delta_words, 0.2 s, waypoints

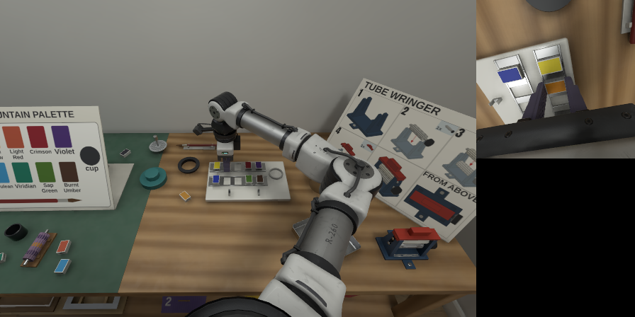R -37 568 545, 1 100 1, -1 -1 100, 31. Base. Head 0 45. Camera 603, 0 70 71, 100 0 0

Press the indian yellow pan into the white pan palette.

R down 2 ccw 1 open 12 B500500500
